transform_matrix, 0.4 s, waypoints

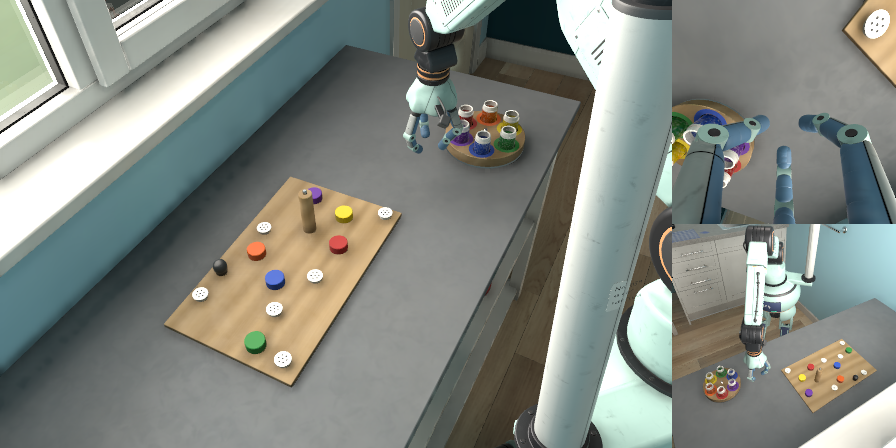R 567 72 90, 2 -1 -100, 63 78 1, 38, tips 0 -27 147, 24 14 146, -23 13 146. Base. Camera -308 482 854, 68 -16 -72, -29 -96 -6
matrix: -0.778 0.628 0.020 0.567 0.628 0.778 -0.008 0.072 -0.021 0.006 -1.000 0.090; gripper: 0.038; thumb: 0.000 -0.027 0.147; index: 0.024 0.014 0.146; middle: -0.023 0.013 0.146
base: 0.000 0.000 0.000

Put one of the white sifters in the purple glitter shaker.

matrix: -0.903 0.429 0.012 0.505 0.429 0.903 -0.001 0.143 -0.011 0.004 -1.000 0.070; index: 0.023 0.014 0.146; middle: -0.023 0.014 0.146
